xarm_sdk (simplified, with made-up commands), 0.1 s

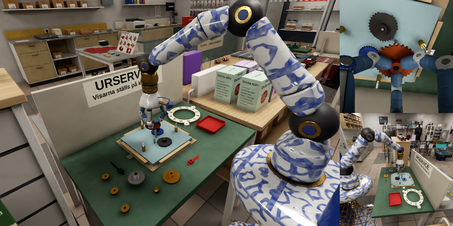R 541 179 121, 0 1 -100, 34 94 1, 14, tips 0 -15 132, 14 7 132, -12 7 132. Base. Camera 11 580 549, 63 -60 -49, -70 -72 -2
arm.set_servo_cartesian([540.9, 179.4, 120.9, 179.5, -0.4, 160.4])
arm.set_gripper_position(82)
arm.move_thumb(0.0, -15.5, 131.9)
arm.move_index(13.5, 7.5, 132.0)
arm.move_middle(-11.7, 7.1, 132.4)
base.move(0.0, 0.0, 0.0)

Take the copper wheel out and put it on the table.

arm.set_servo_cartesian([536.1, 174.5, 123.6, 179.5, -0.4, 158.9])
arm.set_gripper_position(0)
arm.move_thumb(0.0, -3.4, 122.9)
arm.move_index(-4.5, -2.4, 117.8)
arm.move_middle(6.2, -3.8, 117.2)
